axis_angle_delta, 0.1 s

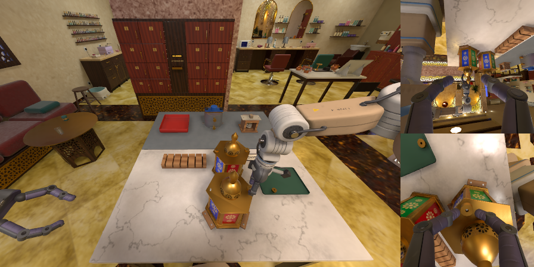R 348 -255 208, 1 5 -100, -86 51 2, 25, tips 0 -21 145, 0 21 146. L 303 328 320, 9 -82 -57, 99 11 0, 49, tips 0 33 146, 0 -32 147. Base. Camera 100 -12 702, 77 -12 -63, -15 -99 0

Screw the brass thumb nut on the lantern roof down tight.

right position: 0.0 0.0 0.3; rotation: -0.01 -0.05 1.00 26.0; gripper: 2.7; thumb: 0.0 -0.1 0.1; index: 0.0 0.1 0.0
left position: 0.0 0.0 0.0; gripper: 5.0; thumb: 0.0 0.0 0.0; index: 0.0 -0.1 0.0
base: 0.0 0.0 0.0
